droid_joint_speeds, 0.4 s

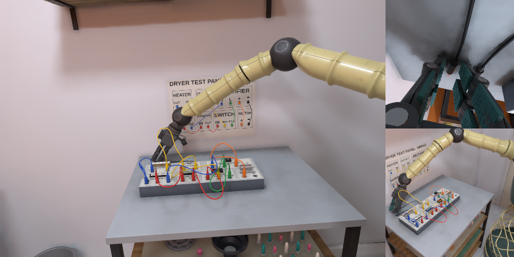R joints 110 11 31 64 -24 -25 154, 1043 -49 29, 42 35 -83, -64 77 0, 24. Torso joints 530. Camera 176 597 499, 66 -68 -30, -73 -68 -6

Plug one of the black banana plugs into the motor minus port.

[0.00, 0.00, -0.01, 0.01, 0.00, 0.01, 0.00, 0.89, 0.000]
